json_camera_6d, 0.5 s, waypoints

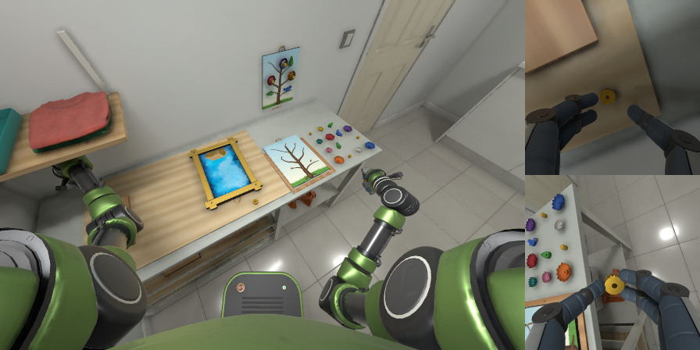R 452 27 757, 27 6 96, 35 92 -15, 15, tips 0 -16 144, 12 16 146, -12 16 145. L -758 54 779, -7 57 82, -100 -3 -6, 36, tips 0 27 145, 12 -26 147, -12 -26 146. Base. Head 0 55. Camera 1538, 0 -57 -82
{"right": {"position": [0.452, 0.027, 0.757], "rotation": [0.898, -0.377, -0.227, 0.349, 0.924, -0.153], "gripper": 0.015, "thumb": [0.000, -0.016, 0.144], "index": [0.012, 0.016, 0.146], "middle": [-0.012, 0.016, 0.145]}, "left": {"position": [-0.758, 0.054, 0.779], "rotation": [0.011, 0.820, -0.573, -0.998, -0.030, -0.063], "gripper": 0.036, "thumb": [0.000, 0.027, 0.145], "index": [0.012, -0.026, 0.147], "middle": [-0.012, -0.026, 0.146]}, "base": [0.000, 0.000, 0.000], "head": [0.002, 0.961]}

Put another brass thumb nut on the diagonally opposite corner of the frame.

{"right": {"position": [0.451, 0.027, 0.757], "rotation": [0.899, -0.376, -0.226, 0.349, 0.925, -0.152], "gripper": 0.000, "thumb": [0.000, 0.002, 0.137], "index": [0.012, -0.003, 0.138], "middle": [-0.012, 0.001, 0.140]}, "left": {"position": [-0.755, 0.078, 0.814], "rotation": [0.019, 0.819, -0.574, -1.000, 0.015, -0.013], "gripper": 0.036, "thumb": [0.000, 0.027, 0.145], "index": [0.012, -0.026, 0.147], "middle": [-0.012, -0.026, 0.147]}, "base": [0.000, 0.000, 0.000], "head": [0.001, 0.960]}
